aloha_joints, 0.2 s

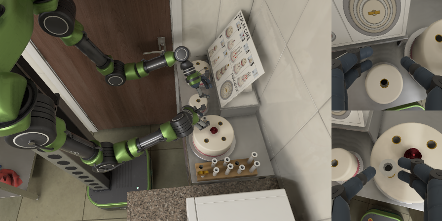R joints -13 7 101 45 -76 75, 606 -18 165, 58 19 -79, 27 -96 -3, 34, tips 0 -26 146, 12 25 147, -12 24 146. L joints 3 13 95 49 -86 64, 654 138 169, 60 -16 -78, -26 -96 0, 43, tips 0 31 145, 12 -29 147, -12 -30 147. Torso joints 755. Base. Camera 462 -544 1164, -3 51 -86, 99 -7 -8
[0.047, 0.219, 1.657, 0.864, -1.507, 1.117, 0.34, 0.000, 0.031, 0.145, 0.012, -0.029, 0.147, -0.012, -0.030, 0.147, -0.220, 0.126, 1.759, 0.786, -1.335, 1.309, 0.27, 0.000, -0.026, 0.146, 0.012, 0.025, 0.147, -0.012, 0.024, 0.146, 0.755, 0.000, 0.000, 0.000]

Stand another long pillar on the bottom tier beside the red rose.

[0.047, 0.219, 1.657, 0.864, -1.507, 1.117, 0.34, 0.000, 0.030, 0.145, 0.012, -0.030, 0.147, -0.012, -0.030, 0.147, -0.220, 0.140, 1.806, 0.776, -1.377, 1.353, 0.27, 0.000, -0.026, 0.146, 0.012, 0.026, 0.147, -0.012, 0.025, 0.146, 0.755, 0.000, 0.000, 0.000]
